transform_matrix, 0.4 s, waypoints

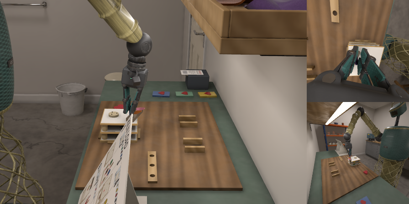R 675 -214 145, -14 -1 -99, -96 23 13, 10. Base. Camera 703 -1417 660, 4 92 -38, 100 -4 2
matrix: -0.230 -0.963 -0.140 0.675 -0.972 0.234 -0.013 -0.214 0.045 0.133 -0.990 0.145; gripper: 0.010
base: 0.000 0.000 0.000

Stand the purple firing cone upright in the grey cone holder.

matrix: -0.302 -0.941 -0.152 0.676 -0.945 0.275 0.174 -0.220 -0.122 0.197 -0.973 0.143; gripper: 0.008
